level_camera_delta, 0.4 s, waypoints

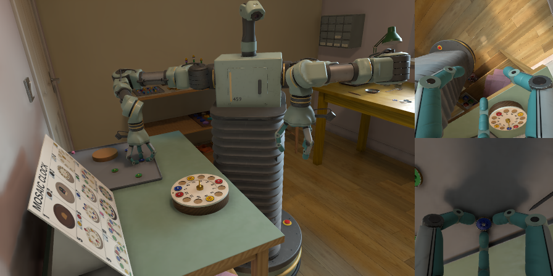R -317 564 1120, 0 100 0, 66 0 75, 35, tips 0 -26 133, 22 13 133, -22 13 133. L 267 421 861, 0 100 0, 24 0 -97, 80, tips 0 48 147, 42 -24 147, -41 -24 146. Base. Camera 1368, -2 39 92, 100 6 0

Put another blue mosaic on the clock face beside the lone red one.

R500502500500500500491t500505500i496498500m504498500 L500500500500500500501t500500500i500500500m500501500 B500500500
